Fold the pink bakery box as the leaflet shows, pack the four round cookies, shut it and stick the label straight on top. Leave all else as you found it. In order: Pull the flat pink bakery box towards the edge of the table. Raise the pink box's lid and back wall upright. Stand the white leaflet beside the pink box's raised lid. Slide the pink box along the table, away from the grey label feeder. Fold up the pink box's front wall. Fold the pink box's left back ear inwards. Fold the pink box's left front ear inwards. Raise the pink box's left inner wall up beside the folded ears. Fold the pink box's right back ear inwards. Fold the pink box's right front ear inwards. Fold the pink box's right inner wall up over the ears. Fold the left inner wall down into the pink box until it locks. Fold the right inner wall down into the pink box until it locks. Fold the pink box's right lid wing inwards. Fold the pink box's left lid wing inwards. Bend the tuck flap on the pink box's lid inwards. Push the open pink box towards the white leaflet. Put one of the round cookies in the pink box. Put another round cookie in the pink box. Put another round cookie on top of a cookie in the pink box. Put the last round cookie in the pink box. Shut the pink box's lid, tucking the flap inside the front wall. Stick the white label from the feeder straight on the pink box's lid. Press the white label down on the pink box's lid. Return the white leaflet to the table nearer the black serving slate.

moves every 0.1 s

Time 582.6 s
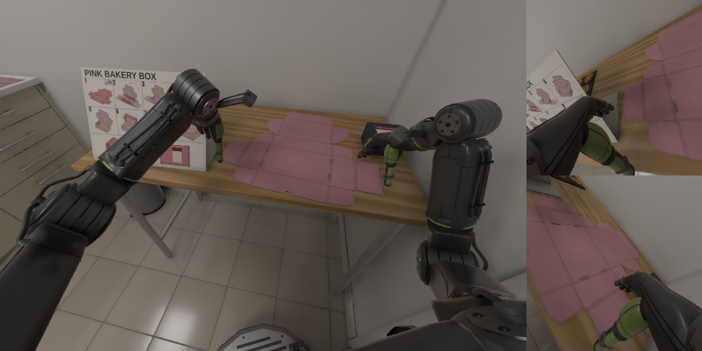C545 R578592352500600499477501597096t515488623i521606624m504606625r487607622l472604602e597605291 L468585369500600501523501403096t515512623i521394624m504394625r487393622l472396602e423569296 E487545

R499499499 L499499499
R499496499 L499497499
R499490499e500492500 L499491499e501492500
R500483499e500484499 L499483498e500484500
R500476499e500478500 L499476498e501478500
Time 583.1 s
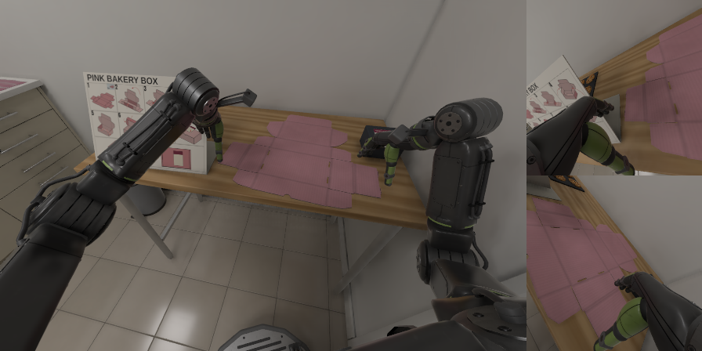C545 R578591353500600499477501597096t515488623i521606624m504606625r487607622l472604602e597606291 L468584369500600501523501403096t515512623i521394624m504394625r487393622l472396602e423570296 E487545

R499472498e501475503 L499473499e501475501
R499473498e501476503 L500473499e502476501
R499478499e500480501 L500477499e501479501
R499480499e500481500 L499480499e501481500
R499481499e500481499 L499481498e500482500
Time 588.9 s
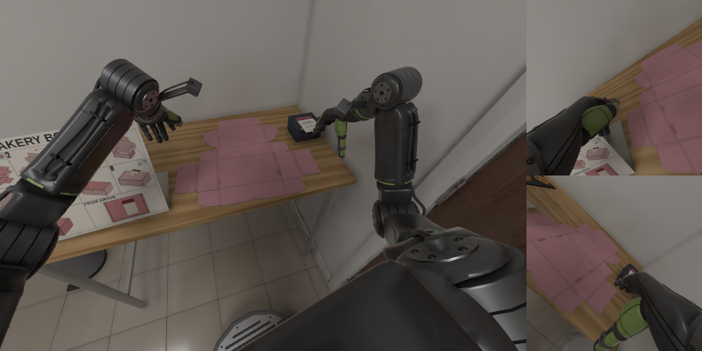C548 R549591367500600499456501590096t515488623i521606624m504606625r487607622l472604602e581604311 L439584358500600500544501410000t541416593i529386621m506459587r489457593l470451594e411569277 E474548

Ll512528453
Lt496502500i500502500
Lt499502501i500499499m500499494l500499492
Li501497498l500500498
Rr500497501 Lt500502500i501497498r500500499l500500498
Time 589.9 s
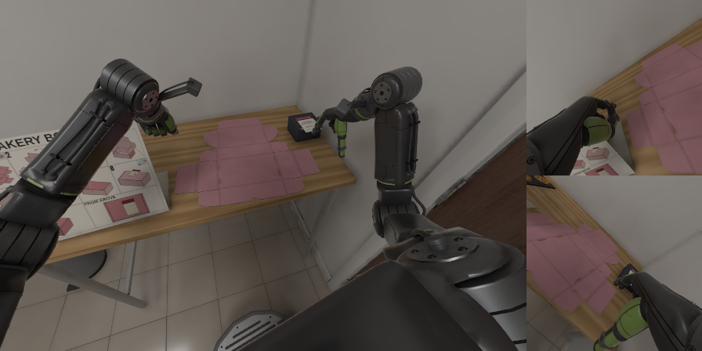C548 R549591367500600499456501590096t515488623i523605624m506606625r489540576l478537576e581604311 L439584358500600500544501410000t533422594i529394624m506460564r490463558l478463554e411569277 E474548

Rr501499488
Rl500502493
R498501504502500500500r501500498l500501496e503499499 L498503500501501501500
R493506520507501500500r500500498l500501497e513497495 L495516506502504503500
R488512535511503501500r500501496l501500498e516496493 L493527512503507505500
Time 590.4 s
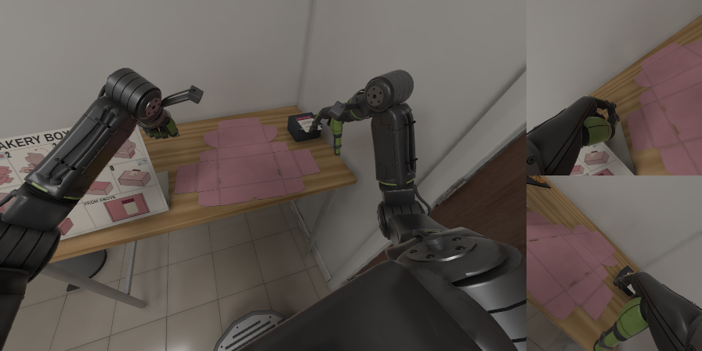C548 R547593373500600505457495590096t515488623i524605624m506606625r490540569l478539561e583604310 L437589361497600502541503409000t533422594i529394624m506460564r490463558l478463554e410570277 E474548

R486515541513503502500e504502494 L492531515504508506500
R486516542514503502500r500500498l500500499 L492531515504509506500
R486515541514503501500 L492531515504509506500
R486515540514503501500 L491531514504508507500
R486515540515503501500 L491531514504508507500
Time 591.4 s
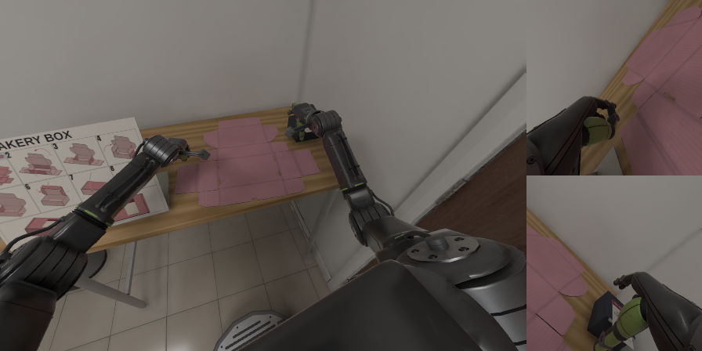C548 R533612420498586552468451581096t515488623i524605624m506606625r490540566l478539560e569610310 L428623379476595519508521403000t533422594i529394624m506460564r490463558l478463554e414584274 E474548

R488519530512502501500 L494527509503505504500
R490521522509501501500 L496525507503504503500
R494523515506501501500 L497523504e509504503
R497523508 L499519501
R498513502 L499509499
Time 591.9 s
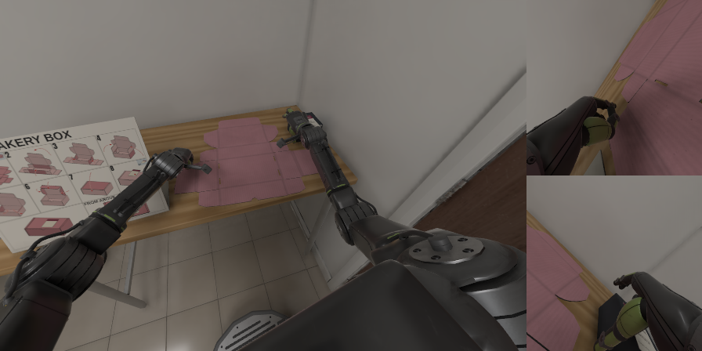C548 R529624430498579561470442576096t515488623i524605624m506606625r490540566l478539560e561612311 L426636383473594522503524403000t533422594i529394624m506460564r490463558l478463554e418587274 E474548

L500502498
hold
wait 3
R500497498 L499497498
hold
R499497498
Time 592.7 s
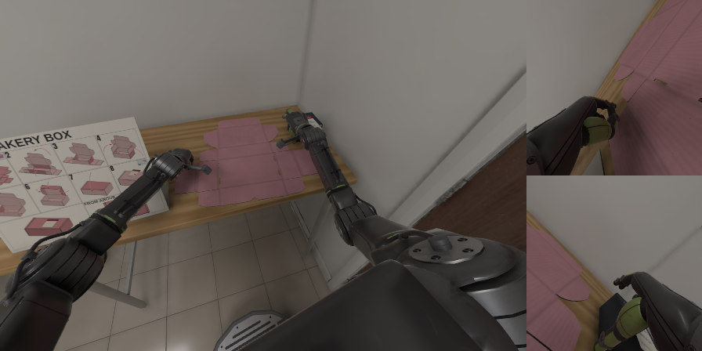C548 R529623430498579561470441575096t515488623i524605624m506606625r490540566l478539560e561612311 L426636383474594523503524403000t533422594i529394624m506460564r490463558l478463554e418587274 E474548

hold
hold
R500504498 L500504498
R500509498 L500509498
R500512498 L500512498500501500500
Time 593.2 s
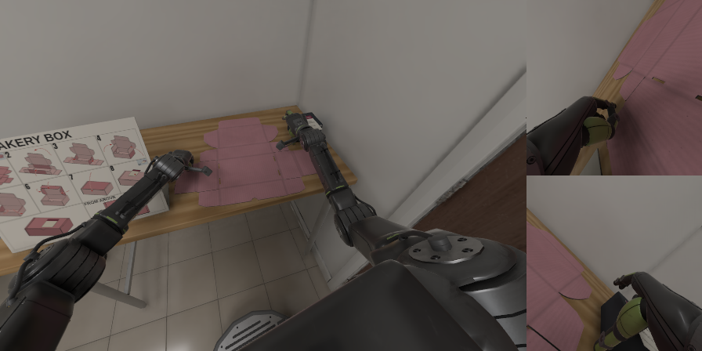C548 R529626430498579561470441575096t515488623i524605624m506606625r490540566l478539560e560612311 L426638383474594522503524403000t533422594i529394624m506460564r490463558l478463554e419588274 E474548

R500510499 L500511499
R500506498
R499501499 L499505497i501497498
L499504498i502497497
hold
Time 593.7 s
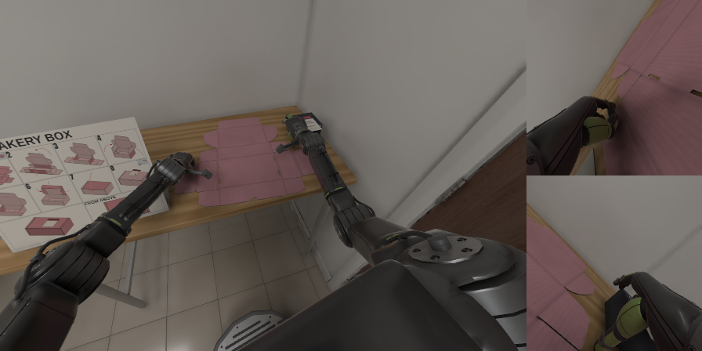C548 R529629430498579561470441575096t515488623i524605624m506606625r490540566l478539560e560613311 L426640383474593524502525403000t533422594i528390623m506460564r490463558l478463554e420589274 E474548

Li502498497
Li501499497
R499498495 L502501496i501501498
R497499491 L506500492i501501499
R495499489 L508498490
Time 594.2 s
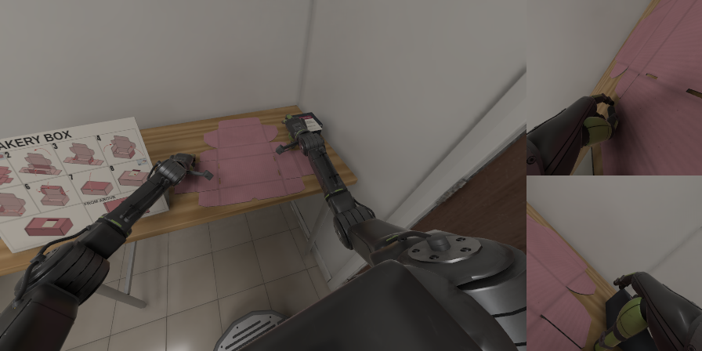C548 R529629428498579561470441575096t515488623i524605624m506606625r490540566l478539560e560614309 L427641382474594523502525403000t533422594i529388618m506460564r490463558l478463554e419590273 E474548

R494499488 L508498489i501502501
R497499486 L507498487500499500500i501503502
R500499485 L507499482
R502499483500498500500 L507499477500499500500i500503502
R504498480 L508499473499498500500
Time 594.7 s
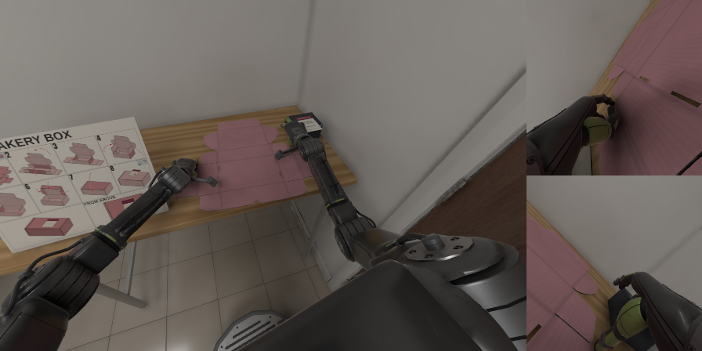C548 R528629421498579561470441575096t515489623i524605624m506606625r490540566l478539560e562618303 L432641374473594523503525403000t533422594i530389619m506460564r490463558l478463554e415594268 E474548

R505498478501498500500 L508500470499497500500i500503502e488508486
R505498477501497500500t501498499 L509500468499497500500i500503502
R504499477500497500500 L509500467499498500500
R504499477500497500500 L509501467499498500500i499504502
R504499477500497500500 L509501468499497500500i499504502
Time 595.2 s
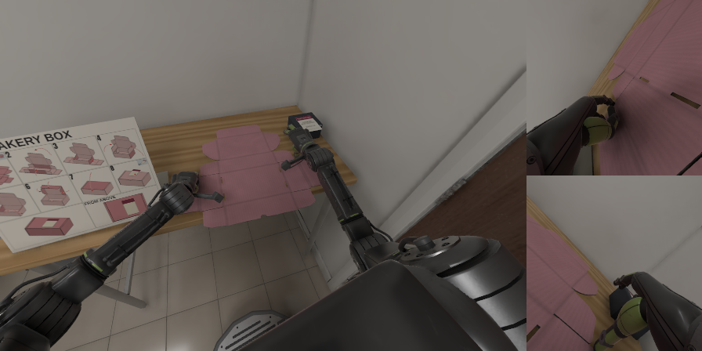C548 R530629410494579561466441573096t515487623i524605624m506606625r490540566l478539560e570621294 L437640358472594522508525403000t533422594i529389620m506460564r490463558l478463554e409600259 E474548

R504499478500497500500 L509500469499497500500
R504499480 L508500472499498500500i500505503
R504499482500498500500 L507501475499498500500e495504490
R502499487 L505501482
L502501491i500505502
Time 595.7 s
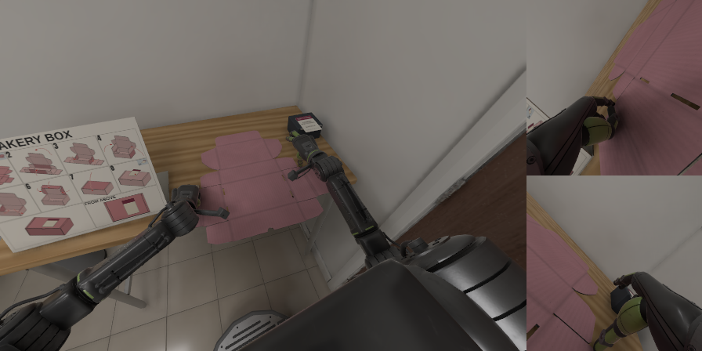C548 R533629400492579561463441572096t516487623i524605624m506606625r490540566l478539560e577622287 L441640344472594521513525404000t533422594i528389622m506460564r490463558l478463554e406603253 E474548

R499499498 Li500506502
Rt499500500
hold
R501493502497500502500 L497500499500504498500i501506501
R503484509492499507500 L492498499501510494500
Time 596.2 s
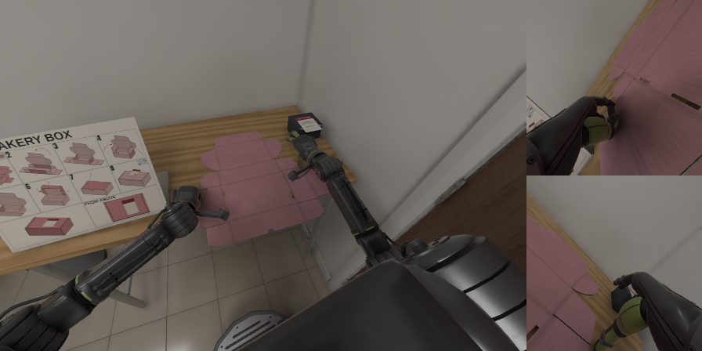C548 R533629400491580559464442573096t515487623i524605624m506606625r490540566l478539560e577622288 L441640344473594522511525404000t533422594i528391622m506460564r490463558l478463554e405603251 E474548

R505477514490499511500 L488495499502514491500i501504501
R505477515490499512500 L487493500503516490500i500501500
R505480514492500513500 L489492501504516490500i500498499
R505482514494501514500 L491492501504515490500i500496499
R504484515496502515500 L498492499503513491500i500496499
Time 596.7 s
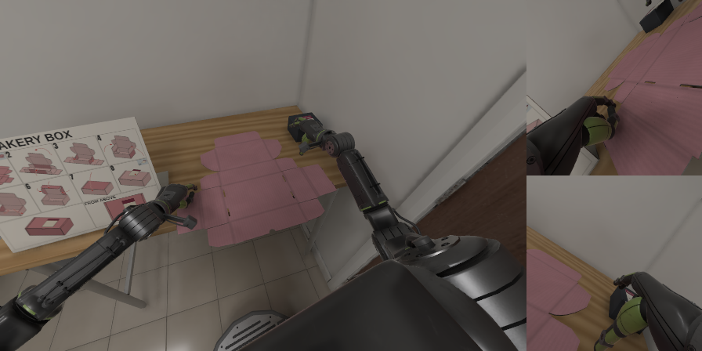C548 R535619408471584545476448582096t514487623i524605624m506606625r490540566l478539560e582613300 L436637345497595531488531406000t533422594i529393622m506460564r490463558l478463554e393597242 E474548

R504486516497503516500 L509494496503510493500
R503488516498504516500 L524496492503507495500
R502488515499504516500 L539498488502505497500
R502491514499504516500 L547498486502503499500e516517505
R501494513500503516500 L551498485e521520507
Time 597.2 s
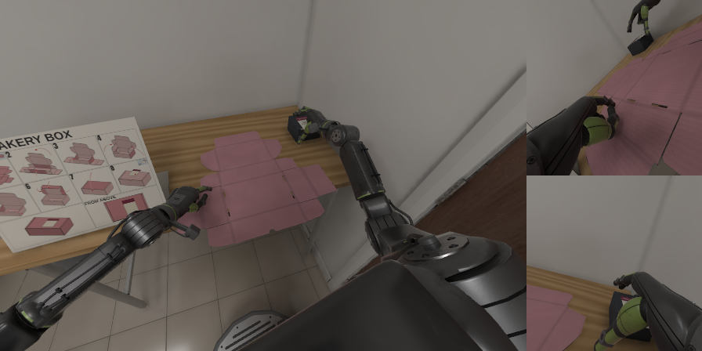C548 R535612417450575544497448585096t514487623i524605624m506606625r490540566l478539560e578612305 L452636341508593535478536409000t533422594i529390622m506460564r490463558l478463554e395600241 E474548

R499496512501503517500 L551499485502501500500e525522507
R498500511502503517500 L550500485502501499500e527522507
R496502510503502516500 L547502488501501499500e528519508
R496503509503502516500e485503504 L543505493501501500500e529517510
R497501507502502512500 L535509498e527514509
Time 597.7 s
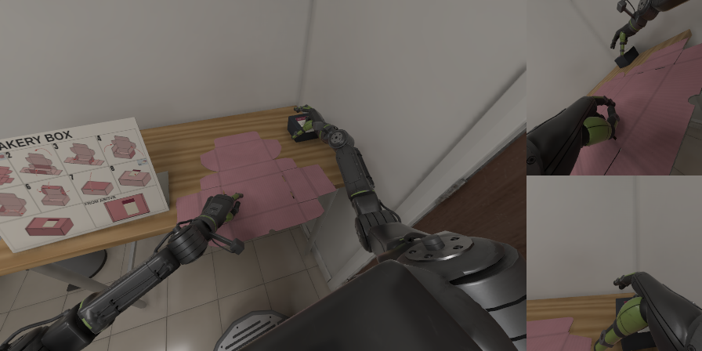C548 R533612424431554548518448583096t514487623i524605624m506606625r490540566l478539560e571613307 L478637335509592538477539411000t533422594i529390621m506460564r490463558l478463554e409611245 E474548

L527512502
R499498499500501501500 L519513503
L511513501
L505510500503500500500
L501506500506500501500
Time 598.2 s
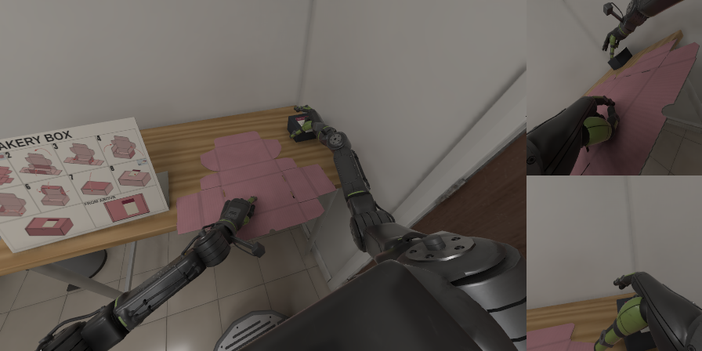C548 R533612425429550550522449583096t514487623i524605624m506606625r490540566l478539560e569613307 L487643337509591540477541412000t532421594i529389621m506460564r490463558l478463554e418616246 E474548

R500499499 L499505499509500503500
L499506500512500504500
L499506500514500505500t500502502i500502501
L499505500515500505500t500502503e509512483
L499505501516500505500t500503503
